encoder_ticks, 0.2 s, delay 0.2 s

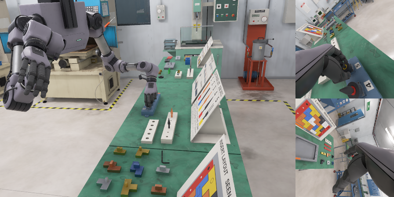R joints 25 32 122 -7 -104 -1, 483 -506 443, 3 -57 -82, 95 -23 19, 96, tips 15 -12 123, 26 105 124, 5 106 125, -16 106 122, -40 102 103. L joints -10 27 110 58 -79 -61, 365 295 66, 0 1 -100, -36 93 1, 28, tips 15 -27 124, 23 -71 125, 5 -69 125, -11 -40 62, -27 -38 57. Torso joints 613. Base. Camera 1120 -871 666, -51 78 -38, 85 53 -6
2334,2413,3436,1972,868,2031,96,15,-12,123,26,105,124,5,106,125,-16,106,122,-40,102,103,1939,2354,3296,2712,1148,1357,28,15,-27,124,23,-71,125,5,-69,125,-11,-40,62,-27,-38,57,613,0,0,2048

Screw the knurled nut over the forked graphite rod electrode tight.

2334,2413,3435,1972,868,2031,96,15,-12,123,26,105,124,5,106,125,-16,106,122,-40,102,103,1818,2212,3390,2296,1354,1890,32,16,-25,124,23,-73,125,5,-72,124,-11,-40,62,-27,-38,57,613,0,0,2048
